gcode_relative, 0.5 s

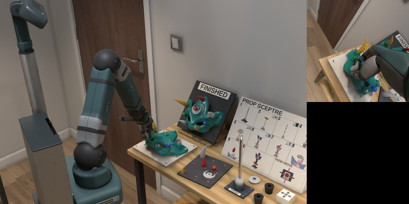R 431 325 873, 0 0 -100, 78 63 0, 10, tips 14 29 123, 16 63 124, 7 44 64. Base. Camera -229 -1190 1906, 38 81 -46, 89 -45 -6

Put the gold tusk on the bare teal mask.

G91 G1 X10.9 Y-39.3 Z28.5 A-0.2 B7.1 C-12.1 S16.4
M100 (thumb) 0.9 -1.8 0.6
M100 (index) -0.3 3.8 0.3
M100 (middle) -1.0 1.0 3.7
